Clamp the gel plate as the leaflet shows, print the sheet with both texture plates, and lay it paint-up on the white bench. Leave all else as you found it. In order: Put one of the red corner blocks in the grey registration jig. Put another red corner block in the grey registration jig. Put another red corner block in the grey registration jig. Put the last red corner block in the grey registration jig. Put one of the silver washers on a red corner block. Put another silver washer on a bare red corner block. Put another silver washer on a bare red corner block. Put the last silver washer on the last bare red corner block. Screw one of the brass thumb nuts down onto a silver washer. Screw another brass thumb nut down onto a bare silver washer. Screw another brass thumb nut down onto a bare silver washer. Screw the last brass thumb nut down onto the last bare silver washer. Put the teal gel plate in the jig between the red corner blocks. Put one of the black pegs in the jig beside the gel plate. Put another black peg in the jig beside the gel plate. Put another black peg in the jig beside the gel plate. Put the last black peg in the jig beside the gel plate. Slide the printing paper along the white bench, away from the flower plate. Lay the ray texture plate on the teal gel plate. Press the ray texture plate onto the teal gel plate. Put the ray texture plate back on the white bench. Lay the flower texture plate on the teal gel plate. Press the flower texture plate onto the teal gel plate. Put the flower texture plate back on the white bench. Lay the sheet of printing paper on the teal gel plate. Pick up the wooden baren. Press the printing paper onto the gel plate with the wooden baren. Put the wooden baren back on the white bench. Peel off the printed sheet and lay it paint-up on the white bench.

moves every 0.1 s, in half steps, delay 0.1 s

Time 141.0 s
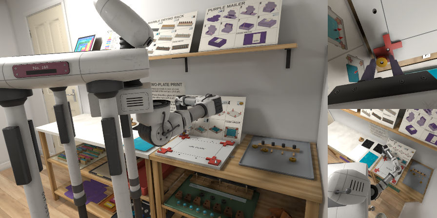C513 R524622579500600500465500406038e555557494

R500500500500394500500
R500500500500394500500
R500500500499394501500
R500500500499402501480
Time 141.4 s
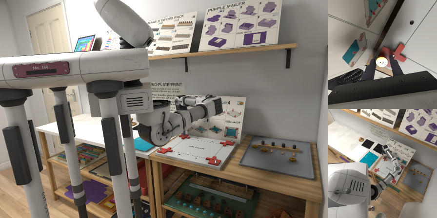C513 R524622579500600500533500406038e555558494

R500500500500438500500
R500500500500476500500
hold
hold
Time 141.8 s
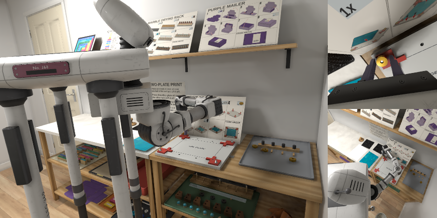C513 R524622579500600500566500425027e555558494

hold
hold
hold
R501500499500544500500
R501500499500588500500
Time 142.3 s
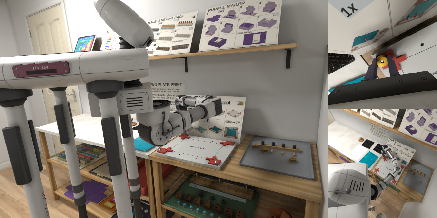C513 R524622579500600500548500412027e555558494

R501500499499606499500
R501500499499606499500e500504500
R501500499499608499500
R501500499499608499500
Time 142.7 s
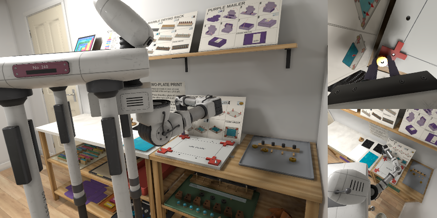C513 R524622579500600500482500402027e555558494

R503500497499608499500
R502500496499608499500
R502500496499608499500
R502500496499608499500
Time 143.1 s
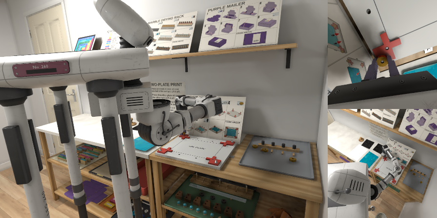C513 R524622579500600501418500443027e555557494

R502500496499608499500
R500500494499608499500
R500500494499606499500
R499500496497606500500
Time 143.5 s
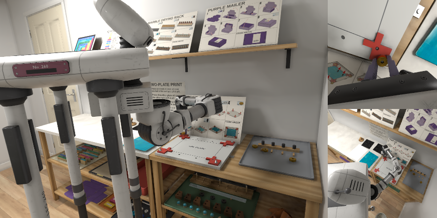C513 R524622579500600501402500518027e555555494

R499500496497608500500
R499500496499608499500
R499500496499608499500
R499500496499608501500
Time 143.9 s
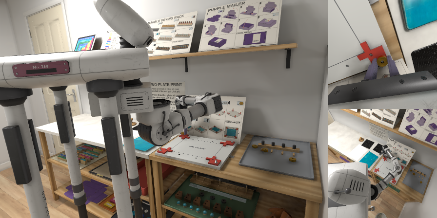C513 R524622579500600501443499582027e555554494

R499500496499606501500
R497500497499606501500
R497500497499608499500
R497500497499608499500
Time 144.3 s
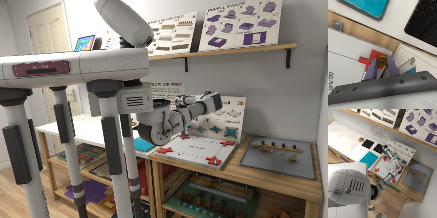C513 R524622579500600501518499598027e554552494

R497500497499606501500
R497500497499600501511
R499500499500564500500
R499500499500524500500
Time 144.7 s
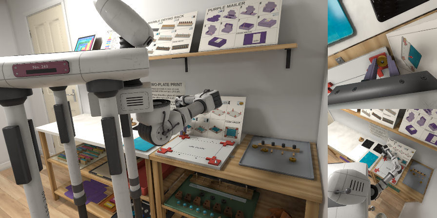C513 R524622579500600501574499567027e554550494

hold
hold
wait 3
R499500501500458500500
R499500501500414500500
